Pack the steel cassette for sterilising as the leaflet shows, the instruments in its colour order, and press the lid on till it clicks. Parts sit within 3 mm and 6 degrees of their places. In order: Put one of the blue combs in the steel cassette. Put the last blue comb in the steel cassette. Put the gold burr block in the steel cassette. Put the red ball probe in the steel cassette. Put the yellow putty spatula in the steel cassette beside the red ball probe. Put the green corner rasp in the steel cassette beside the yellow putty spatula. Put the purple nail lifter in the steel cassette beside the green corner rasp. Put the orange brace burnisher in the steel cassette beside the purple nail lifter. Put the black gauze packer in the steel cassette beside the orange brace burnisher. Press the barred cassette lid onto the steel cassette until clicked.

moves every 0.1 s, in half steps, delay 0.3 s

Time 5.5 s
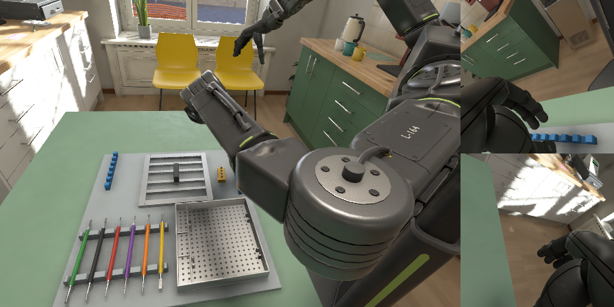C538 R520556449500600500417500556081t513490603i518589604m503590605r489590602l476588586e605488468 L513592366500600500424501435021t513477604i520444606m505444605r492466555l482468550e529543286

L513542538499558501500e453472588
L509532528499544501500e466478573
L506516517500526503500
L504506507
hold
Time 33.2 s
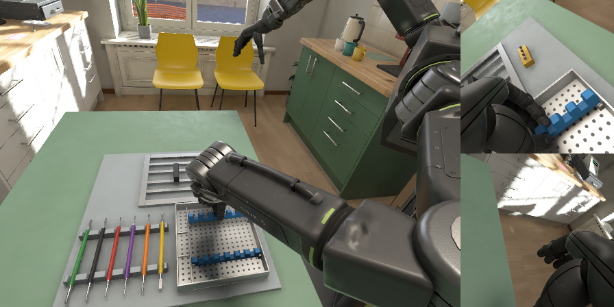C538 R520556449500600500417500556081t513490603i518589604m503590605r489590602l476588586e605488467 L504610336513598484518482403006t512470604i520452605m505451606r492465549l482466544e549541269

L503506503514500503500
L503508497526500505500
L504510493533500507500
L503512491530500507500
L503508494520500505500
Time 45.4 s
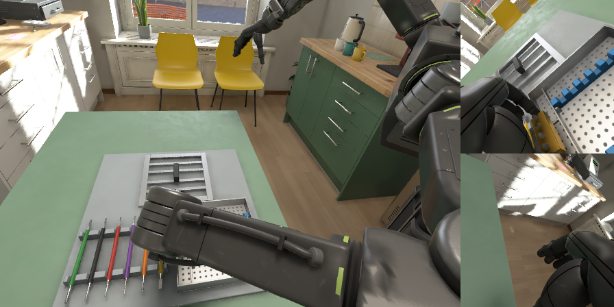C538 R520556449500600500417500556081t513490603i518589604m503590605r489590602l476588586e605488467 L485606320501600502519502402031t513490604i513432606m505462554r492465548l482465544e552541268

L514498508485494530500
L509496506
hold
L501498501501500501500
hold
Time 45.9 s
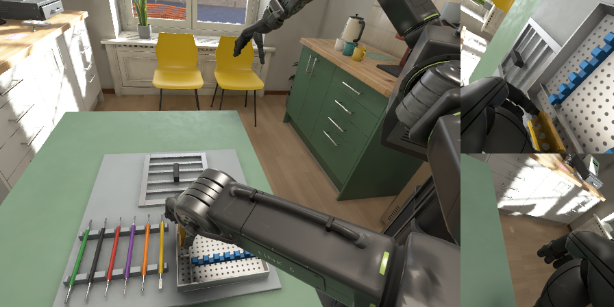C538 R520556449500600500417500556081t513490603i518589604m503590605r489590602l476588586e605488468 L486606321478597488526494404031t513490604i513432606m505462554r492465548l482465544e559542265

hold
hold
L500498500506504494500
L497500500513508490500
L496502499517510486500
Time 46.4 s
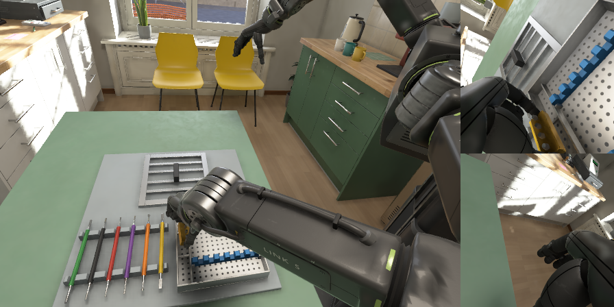C538 R520556449500600500417500556081t513490603i518589604m503590605r489590602l476588586e605488467 L486606322476596488526494404031t513490604i513432606m505462554r492465548l482465544e560542264

L496502499518510487500
L497508500517508491500
L499514499514504497500
L497518497514502500500
L496516496514500503500
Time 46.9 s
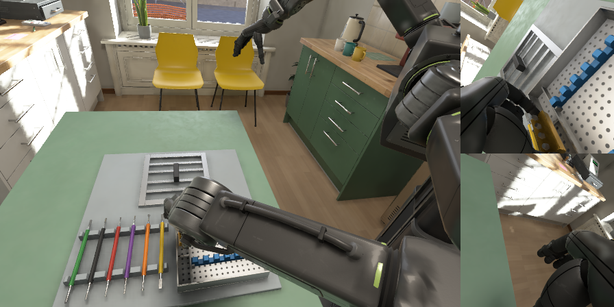C538 R520556449500600500417500556081t513490603i518589604m503590605r489590602l476588586e605488467 L486607322482598497521501402031t513490604i513432606m505462554r492465548l482465544e558542265

L496518496511500503500
L497518497
L500518500
L500516500
L501510496
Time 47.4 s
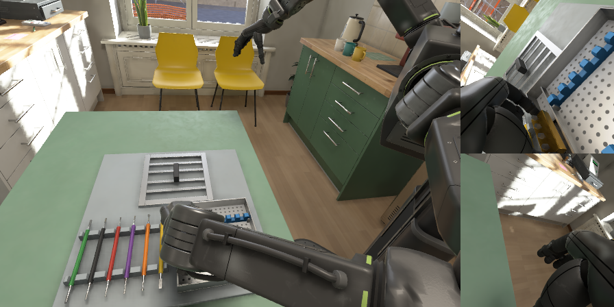C538 R520556449500600500417500556081t513490603i518589604m503590605r489590602l476588586e605488467 L485610321483598508519511402031t513490604i513432606m505462554r492465548l482465544e557544266

L504506490
L504506493493500499500t498493500i500509499
L504508496486500497500
L503504503483500497500
L501502504480498497500
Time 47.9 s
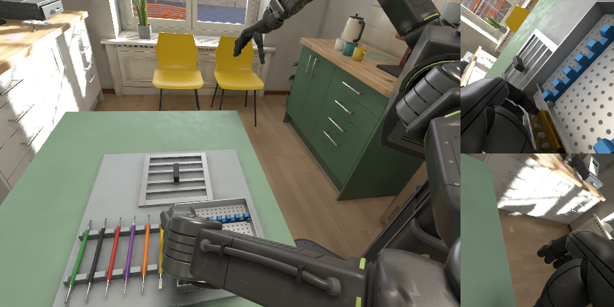C538 R520556449500600500417500556081t513490603i518589604m503590605r489590602l476588586e605488467 L485613321483598508519512402030t514489604i513431606m505462554r492465548l482465544e556544266

hold
hold
hold
L503500500
hold
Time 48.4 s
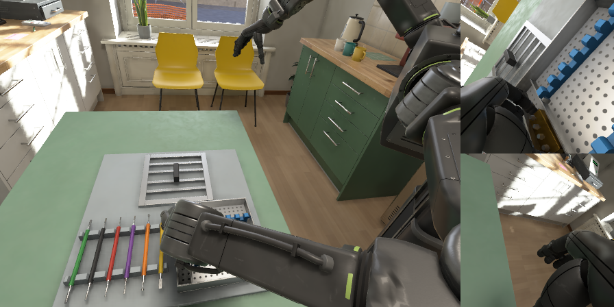C538 R520556449500600500417500556081t513490603i518589604m503590605r489590602l476588586e605488467 L485614321485599499519502402031t513490604i512432606m505462554r492465548l482465544e554542267

hold
L503498500501500490500
L503498497500500480500
L501498499498500476500
L500498500495500479500
L501498501494500486500
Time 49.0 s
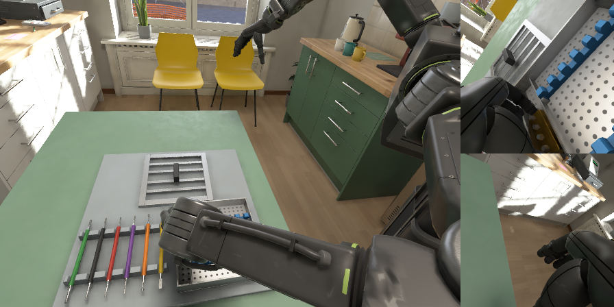C538 R520556449500600500417500556081t513490603i518589604m503590605r489590602l476588586e605488467 L485614321486599497520500402031t513491604i512432605m505462554r492465548l482465544e554542267

hold
hold
hold
Lt500494500i501507500
Lt500498500i501502500
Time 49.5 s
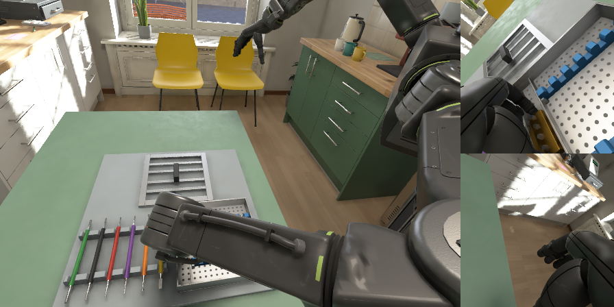C538 R520556449500600500417500556081t513490603i518589604m503590605r489590602l476588586e605488467 L485614321499600495520495402031t512491604i512432605m505462554r492465548l482465544e549541269

Lt500501500i500499500
Lt500501500i500499500
Lt500502500i500498500
L503500500t500503500i500498500
Lt500505500i500494500m500500501r500500501l500500501
Li500494500m500501504r500501504l500502502
Li501494500m500501506l500501502
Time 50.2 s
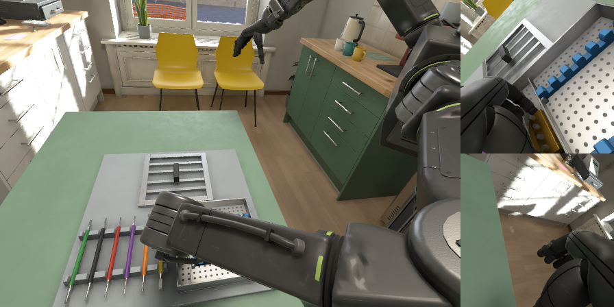C538 R520556449500600500417500556081t513490603i518589604m503590605r489590602l476588586e605488467 L485614320499600495520495402033t512492605i512430605m505462554r492465548l482465544e549541269

Li501499500m500501506r500500502l501502503
L504494501m500500504r500500502l501502503
L504476501
L503454500i500501500m500500501l500500501
L503434500m500500501r500500502l500500501
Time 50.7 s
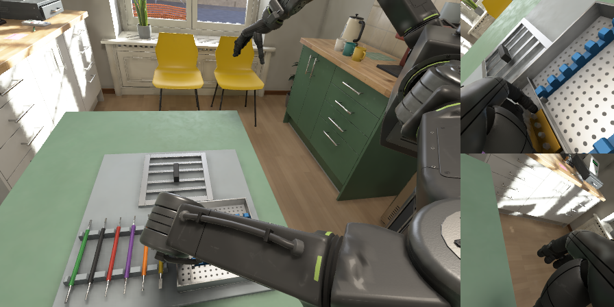C538 R520556449500600500417500556081t513490603i518589604m503590605r489590602l476588586e605488467 L485614320500600495520495402041t512497605i512423605m505464560r492466552l482467546e549541270

L503424500
L503422500l500500501
L503422500r500500501e510506496
L503424500l500499501
L503430500
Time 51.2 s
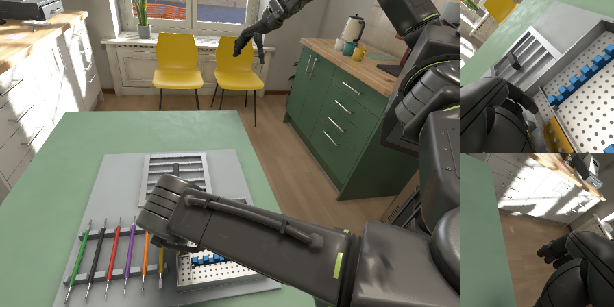C538 R520556449500600500417500556081t513490603i518589604m503590605r489590602l476588586e605488468 L485605320499600495520495402041t512497605i513425605m505463562r492466554l482468549e552541268

L503452500
L501474501
hold
hold
hold
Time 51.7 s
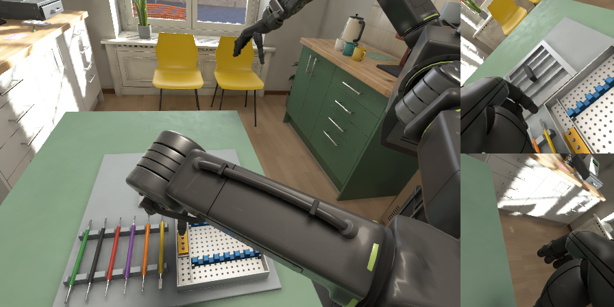C538 R520556449500600500417500556081t513490603i518589604m503590605r489590602l476588586e605488467 L485590320499600495520495402041t512497605i513425605m505463562r492466555l482467550e554541267

hold
B499501505
B495505518
L504498499 B490510535
B486515549
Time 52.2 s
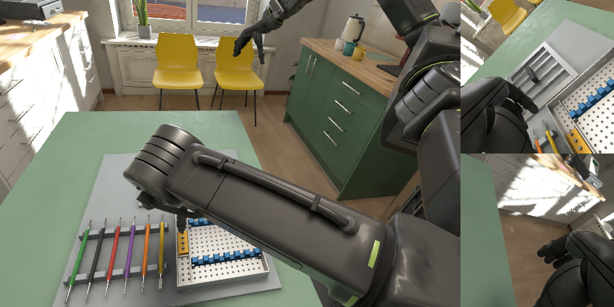C538 R520556449500600500417500556081t513490603i518589604m503590605r489590602l476588586e605488467 L485589320499600495520495402041t512497605i513425605m505463562r492466555l482467550e554541267

B484517558
B483517559
B485515554
L503496508 B488512542
B493507524
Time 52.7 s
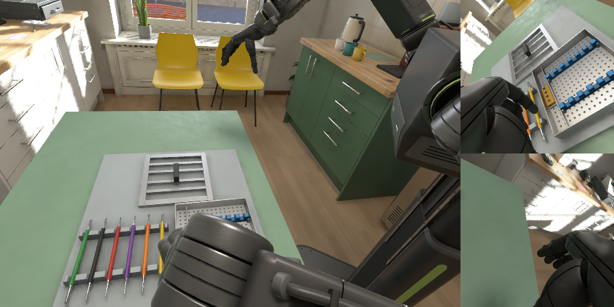C538 R510556419500600500409500542081t513490603i518589604m503590605r489590602l476588586e593488455 L497589287500600495536495407041t512497605i513425605m505463562r492466555l482467550e571541249

hold
hold
hold
hold
hold
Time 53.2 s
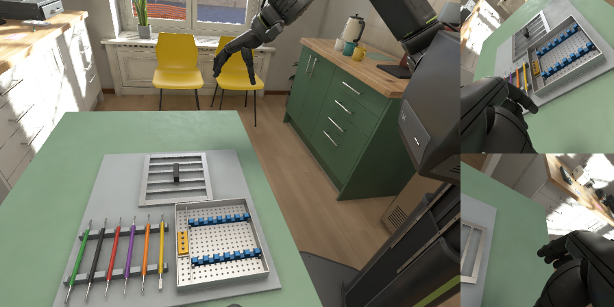C538 R507556401500600500405500532081t513490603i518589604m503590605r489590602l476588586e584488442 L508589268501600495545495411041t512497605i513425605m505463562r492466555l482467550e588541235

hold
hold
hold
L479504522501486499500t500499500i500502500
L457512539504470496500t500493500i500507500
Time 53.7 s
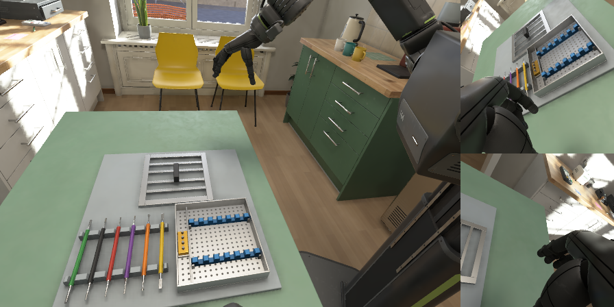C538 R507556401500600500405500532081t513490603i518589604m503590605r489590602l476588586e584488442 L508589268501600495545495411041t512497605i513425605m505463562r492466555l482467550e588541235

L429522559507452496500t500489500i500511500
L411528575508438494500t500489500i500511500
L401532585510432493500t500491500i500512500
L397532589511430494500t500491500i500512500
L397532589511428494500t500492500i500506500
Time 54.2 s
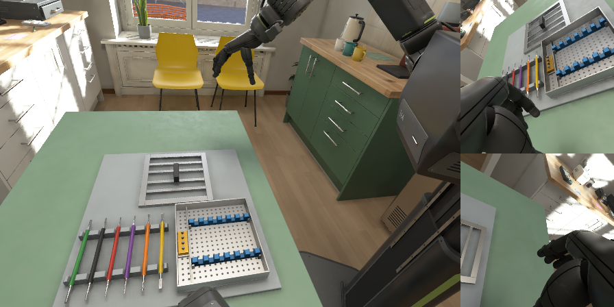C538 R507556401500600500405500532081t513490603i518589604m503590605r489590602l476588586e584488442 L499592275504600498560495421029t512490605i513433606m505463562r492466555l482467550e582539236

L397532589510428496500t500490500i500506500
Re499500499 L397530589510428496500t501497499i501506499e388486575
L397532589510428496500t500499500i500503500
L395530591510428496500t501500500i500502500
L398530588510430496500t500495499i500504499m500500499r500500499
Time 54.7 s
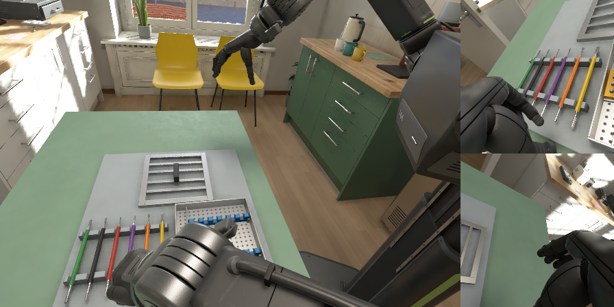C538 R507556402500600500405500532081t513490603i518589604m503590605r489590602l476588586e584488442 L477599293510599509592494460010t512477605i513445606m505463562r492466555l482467550e561536245

L409526579508436497500t500498500i499500500m500500501r500501500
L425522566506446497500t500498500i500499500m500500501
L453514543503464500500m500500501r500500501e454506573
L478504523501482501500
hold
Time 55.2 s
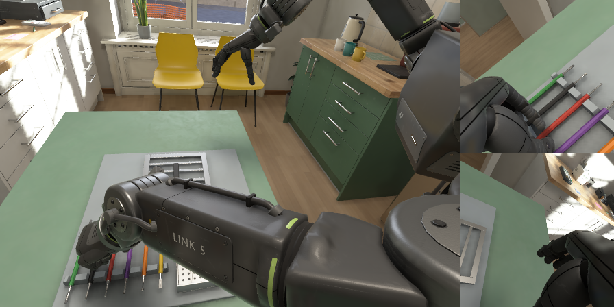C538 R507556402500600500405500532081t513490603i518589604m503590605r489590602l476588586e584488442 L456606311508598520599490508005t513474604i513450605m505464562r492466555l482467550e539536266

hold
hold
hold
L507514496i500499500
L511528491500502500500
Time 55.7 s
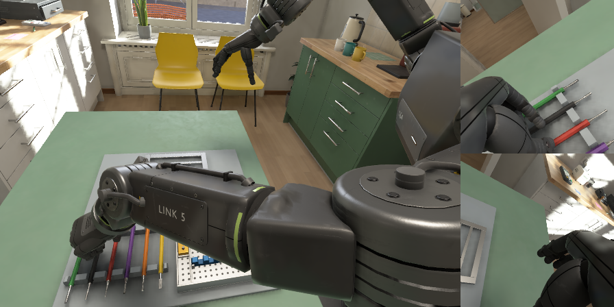C538 R507556401500600500405500532081t513490603i518589604m503590605r489590602l476588586e584488442 L451607315506597522598490519006t513474604i513448605m505463563r492466556l482467550e534536274

L513538490
L508538494
L504526499
L504514501
hold
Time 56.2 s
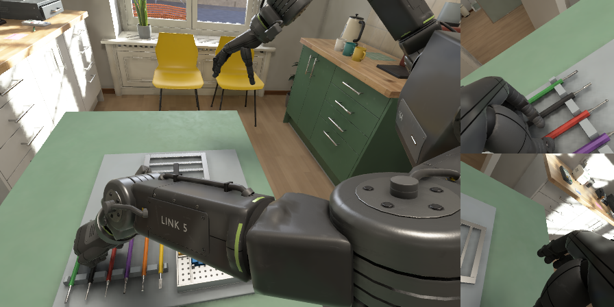C538 R507556402500600500405500532081t513490603i518589604m503590605r489590602l476588586e584488442 L452611314506597522598490518006t513474604i513447605m505463563r492466556l482467550e534538274

hold
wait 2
Lt500495500i500505500
hold
Li500505500
Lt500496500i501505500
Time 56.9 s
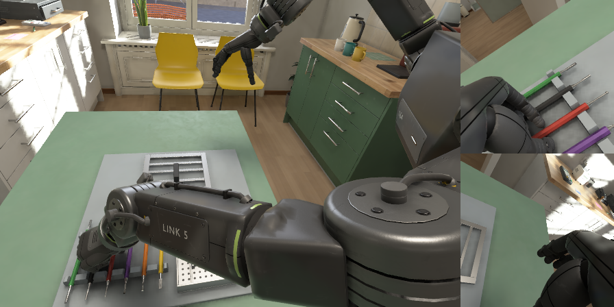C538 R507556401500600500405500532081t513490603i518589604m503590605r489590602l476588586e584488442 L452615314506597522598490518006t513474604i513447605m505463563r492466556l482467550e534540274

Lt500499500i501503500
Lt500495498i501506498m500500499r500500499
Lt500493497i501508496m500500497r500500497l500500498
Li501507497l501500498
L503484503t501491498i501508498m500500497
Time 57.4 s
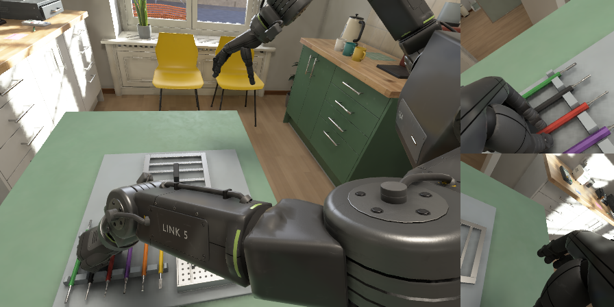C538 R507556402500600500405500532081t513490603i518589604m503590605r489590602l476588586e584488442 L452615314506597522598490518000t513470605i514452606m505463563r492466556l482467550e534540274

L503458503m500500497r500500498l501500498
L518442504r500500498
L548440511500498497500
Re496504499 L585456516501498493500i502509497m500500497r500500498l500500498e529468453
L616476524501498487500
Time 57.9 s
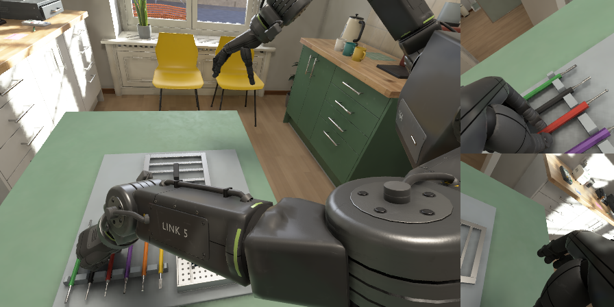C538 R507556402500600500405500532081t513490603i518589604m503590605r489590602l476588586e584488442 L452614314506597522598490518000t513469604i513453606m505463560r492466553l483467548e534539274

L638492528503498486500
L646500530503496486500m500499498r499499498l500499499
L648502532503496486500
L648502532501496484500e533500466
L649504530501498484500e531500468
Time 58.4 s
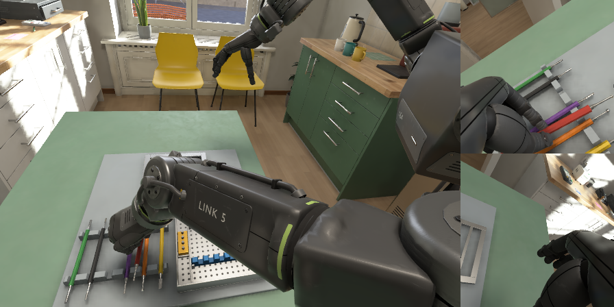C538 R507556401500600500405500532081t513490603i518589604m503590605r489590602l476588586e584488442 L469605317510597523597485519000t513469605i514453606m505463555r492466550l483467545e541533263

L650504532503498483500
L640504531503498486500
L625504527503498486500
L594502518
hold
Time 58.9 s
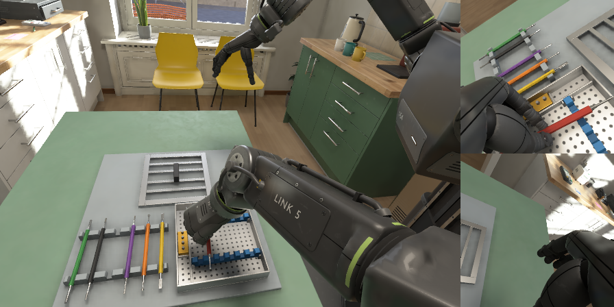C538 R507556402500600500405500532081t513490603i518589604m503590605r489590602l476588586e584488442 L500605324519595525595476522000t513469605i514453606m505462554r491466549l482466544e549534254

L526500505
L509500503500500497500
hold
hold
L506504500499494499500t502492498r500499499l500499499
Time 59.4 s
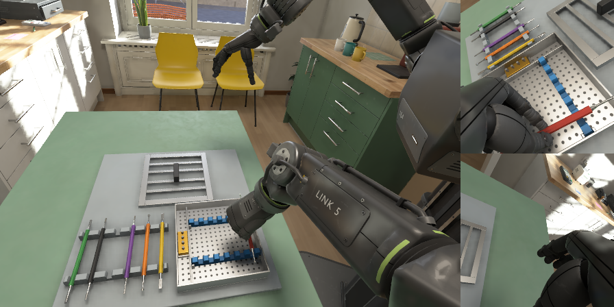C538 R507556402500600500405500532081t513490603i518589604m503590605r489590602l476588586e584488442 L518606327524594526593470523000t513469605i514453606m505462554r491466549l482466544e552535252

L506510497499490499500
L506520497
L504528499499496499500
L504528501
L504526501
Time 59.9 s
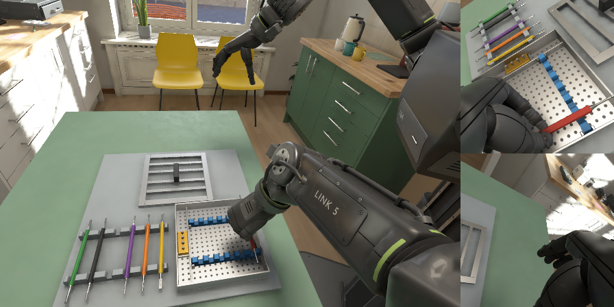C538 R507556401500600500405500532081t513490603i518589604m503590605r489590602l476588586e584488442 L518607327524593527592469525000t513469605i514453606m505462554r491465548l482465544e552535252

L503520500
L503514500
L503508500
hold
hold
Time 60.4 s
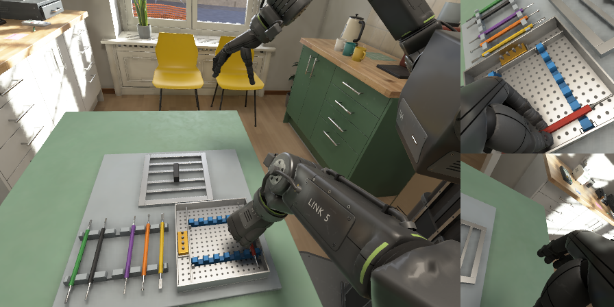C538 R507556402500600500405500532081t513490603i518589604m503590605r489590602l476588586e584488442 L518612327525593526591468527000t513469605i514453606m505462554r492465548l482465543e550537254

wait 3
Lt502492497i500508497
hold
hold
Lt502495498i501505498
Lt500499500i500501500
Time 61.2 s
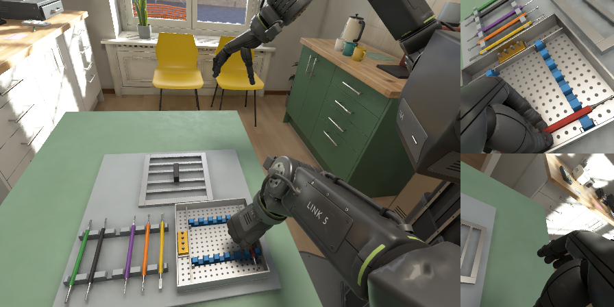C538 R507556402500600500405500532081t513490603i518589604m503590605r489590602l476588586e584488442 L518614327524593526591468527000t513469605i514453606m505462554r492465548l482465543e550537254

Lt500501500i500499500
Lt500502500i500499500
Lt500502500i500498500
Lt500503500i500498500
Lt500505500i499495500m500500502r500500501l500500501
Lt500503500m500501504l500502502
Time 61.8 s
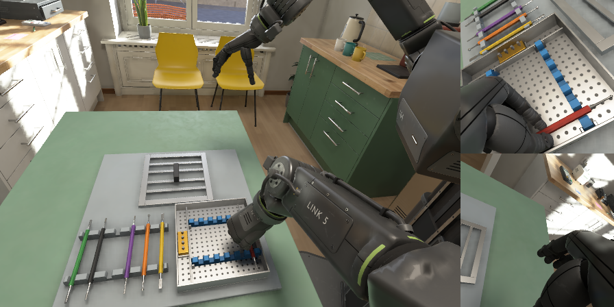C538 R507556402500600500405500532081t513490603i518589604m503590605r489590602l476588586e584488442 L518614327524593526591469527001t513470605i513452606m505462554r492465548l482465543e550537254

Lt500503500m500500504r500501505l500501502
Lt499503500i500499499m500501505l500501504
R504498501 L503490503t499504500m500501504r500501503
L501468501r500500502l501501503e500486497
L487450499497500503500m500500502r500500502l501501502e504478499
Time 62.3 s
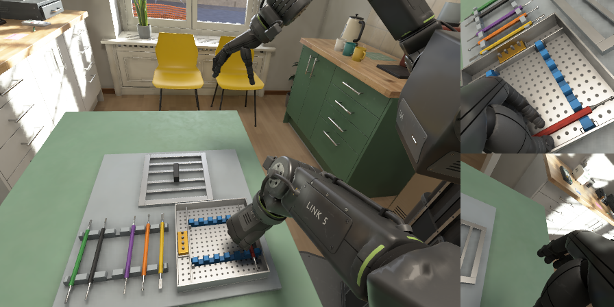C538 R507556401500600500405500532081t513490603i518589604m503590605r489590602l476588586e584488442 L518614327524593527591468527005t513472604i513447606m505463557r492465550l482466545e550537254

L452450492493504507500t500504501l500500501
L414464486486508512500t500500501r500500502l500500501
L382480480482512513500t500499500l500500501
L367492476479514516500t500498500
L361496477478514517500e455486549
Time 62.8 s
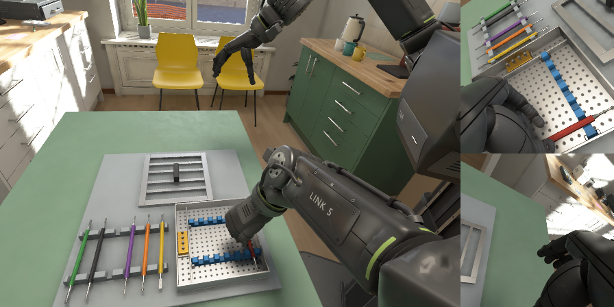C538 R507556401500600500405500532081t513490603i518589604m503590605r489590602l476588586e584488442 L517608327524594526591470527008t512476604i513447605m505464562r492466554l482467549e550535253

L365500475478512517500t500499500
L377510478479512516500
L401526482483510514500
L439544488
L472552495
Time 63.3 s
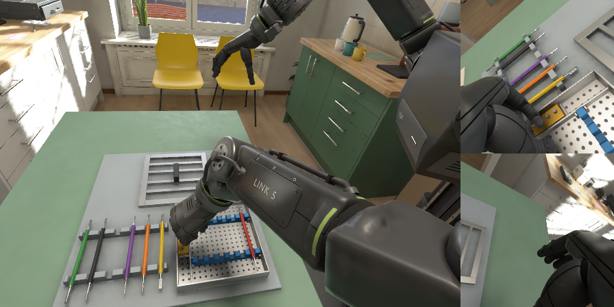C538 R507556401500600500405500532081t513490603i518589604m503590605r489590602l476588586e584488442 L488606321516598509596483521007t512475605i513447605m505463562r492466556l482467550e543532261

L493538499
L501520501
hold
hold
hold
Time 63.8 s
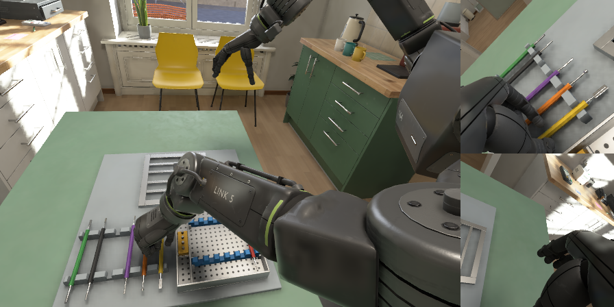C538 R507556401500600500405500532081t513490603i518589604m503590605r489590602l476588586e584488442 L474614318511599502598489518007t512474605i513447605m505463562r492466556l482467550e537535268

Lt500496500i500503500
Lt500495500i500504500
Lt500495500
Lt500495500i500504500
Lt500495500i500504501
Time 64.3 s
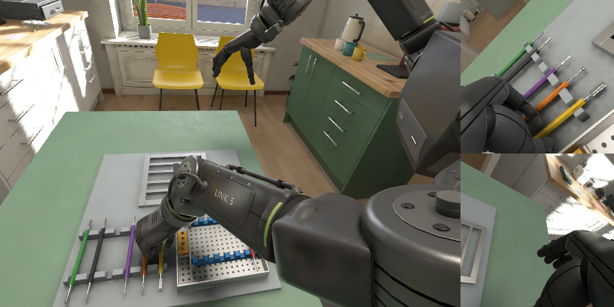C538 R507556401500600500405500532081t513490603i518589604m503590605r489590602l476588586e584488442 L474615318510599502598490518005t513473605i513448605m505463562r492466556l482467550e537536268

Lt500500499i500504500
Lt500497499i500502499
Lt501492497i501507497m500500499r500500498l500500499
L503490500t501490497m500500497l501500498
L503468500r500500497e503484497
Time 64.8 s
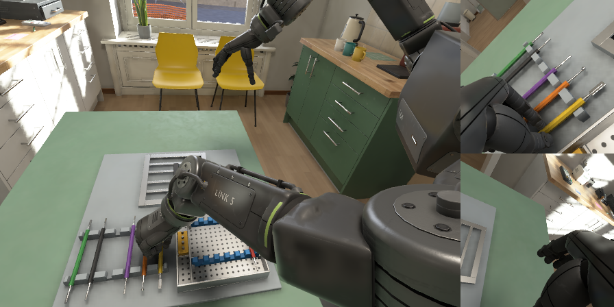C538 R507556401500600500405500532081t513490603i518589604m503590605r489590602l476588586e584488442 L475615318510600502598490518000t512470605i513452606m505463562r492466556l482467550e537536268

L511446503m500500497l501500498e508476489
L541442509500498500500i501507498m500500497r500500498l500500498e514472483
L575454517500496497500i501508497r500500498l500500498
L609472522500496494500m500500497r500500498l500500498
L629486528500496494500
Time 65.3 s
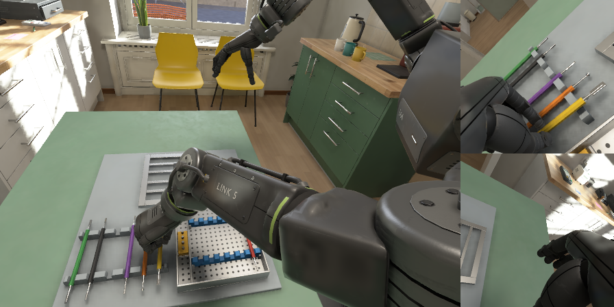C538 R507556401500600500405500532081t513490603i518589604m503590605r489590602l476588586e584487442 L475609318510600502598490518000t513468604i513452606m505463559r492466553l483467548e538534267

L640494528501494493500i501507497m500500498r500500498l500499498
L638502528500494492500
L618512525e500504500
L589518520500496494500
L555514512t501493498m500499499r500499499l500499499
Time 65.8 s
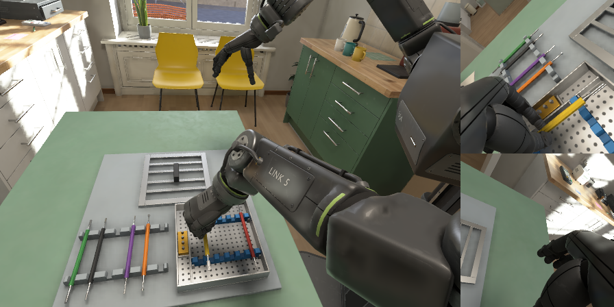C538 R507556401500600500405500532081t513490603i518589604m503590605r489590602l476588586e584488442 L499605323512599503597488522000t513468604i513452605m506463555r492466550l482467545e543532261

hold
hold
hold
hold
L506510503499504499500
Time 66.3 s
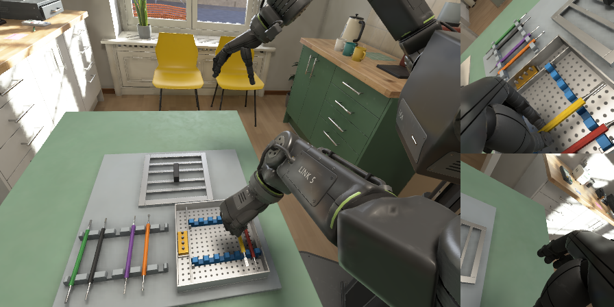C538 R507556402500600500405500532081t513490603i518589604m503590605r489590602l476588586e584488442 L513607326515599503596485524000t513468604i513452605m506462554r492465548l482465544e543533260

L507522504499506499500
L507528504499506499500
L504526501
L501520501
L501514501
L501508501
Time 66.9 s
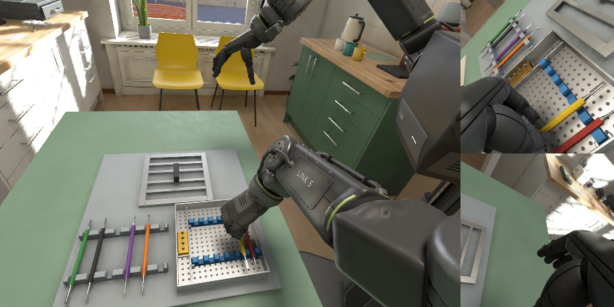C538 R507556401500600500405500532081t513490603i518589604m503590605r489590602l476588586e584488442 L514610326516599502596484522000t513468604i513452605m506462554r492465548l482465544e543534261

hold
hold
hold
Lt501495498i501506498r500499500
Lt500498500i500502500r500499500
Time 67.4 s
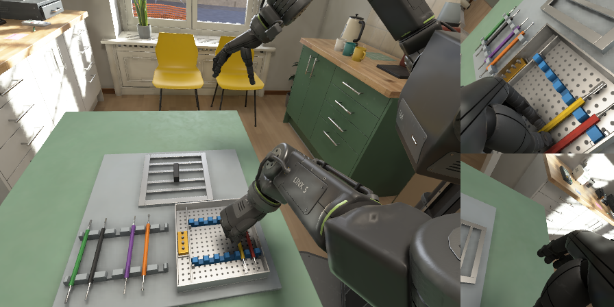C538 R507556401500600500405500532081t513490603i518589604m503590605r489590602l476588586e584488442 L514614326516599502596484521000t513468604i513452605m506462554r492465548l482465544e542535262

Lt500501500i500499500r500501500
Lt500501500i500499500r500501500
Lt500502500i500498500
Lt500502500i500498500
Lt500503500i499497500
Lt500504500m500500502r500500501l500500501
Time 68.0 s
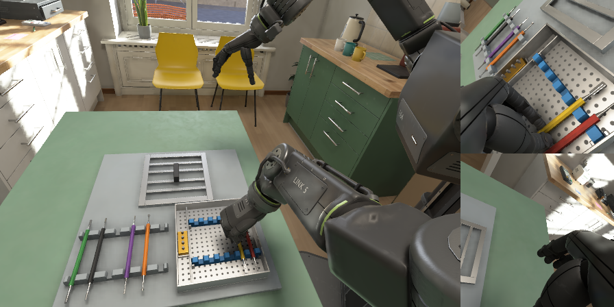C538 R507556401500600500405500532081t513490603i518589604m503590605r489590602l476588586e584488442 L514614326516599502596484521000t512469605i513451605m506462554r492465548l482465544e542535262

Li499499500
Lt500504500
L504494501i500501500r500500501
L504474501t500504500
L497454500t500504501l500501501
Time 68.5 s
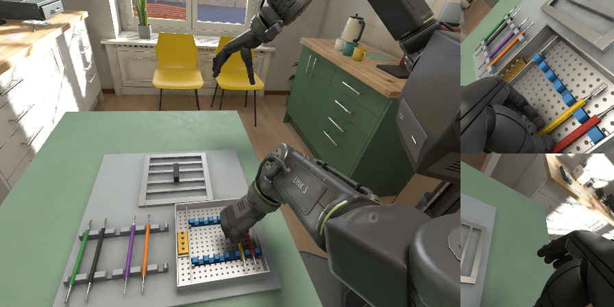C538 R507556401500600500405500532081t513490603i518589604m503590605r489590602l476588586e584488442 L514614326516599502596484521004t512471604i513447605m506462556r492465549l482465544e542535262

L465450493503500503500m500501501
L428462485506500503500t501500500i500499500m500501503r500500502l500500501e508480491
L392478479509500506500t500499500m500501503l500500501
L374488475509500506500m500500504l500500501
L367494474510500507500m500501503r500500502l500500501
